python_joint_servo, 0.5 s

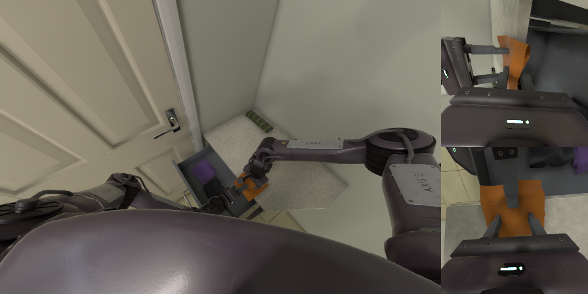R joints 76 26 -119 94 -56 -15 22, 394 -106 815, 0 0 -100, 71 71 0, 57. L joints 29 24 -114 81 48 -11 -44, 362 -73 800, 66 -67 -34, -24 24 -94, 24. Torso joints 833. Base. Head 9 57. Camera 124 10 1531, 53 8 -84, 15 -99 0
right.servo_j([1.322, 0.449, -2.070, 1.642, -0.975, -0.270, 0.388])
right.gripper.move(0.057)
left.servo_j([0.510, 0.420, -1.998, 1.419, 0.845, -0.199, -0.769])
left.gripper.move(0.024)
torso.move(0.833)
base.move(0.000, 0.000, 0.000)
head.move(0.152, 0.998)

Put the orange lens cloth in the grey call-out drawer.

right.servo_j([1.320, 0.446, -2.071, 1.637, -0.975, -0.267, 0.386])
left.servo_j([0.510, 0.431, -2.001, 1.434, 0.852, -0.200, -0.780])
left.gripper.move(0.010)
